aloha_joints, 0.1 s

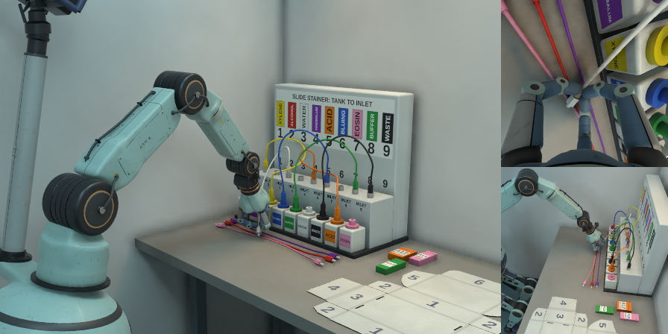R joints -14 39 86 4 17 53, 631 179 25, 42 17 -89, 68 -71 19, 4, tips 0 -15 133, 3 3 133, -10 6 131. Torso joints 150. Base. Camera -595 -1218 610, 63 75 -21, 76 -65 0
[-0.243, 0.675, 1.500, 0.069, 0.305, 0.929, 0.03, 0.000, -0.015, 0.133, 0.003, 0.003, 0.133, -0.010, 0.006, 0.131, 0.150, 0.000, 0.000, 0.000]

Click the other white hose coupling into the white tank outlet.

[-0.243, 0.675, 1.500, 0.070, 0.305, 0.929, 0.00, 0.000, -0.010, 0.130, -0.004, -0.002, 0.128, -0.006, 0.003, 0.129, 0.150, 0.000, 0.000, 0.000]
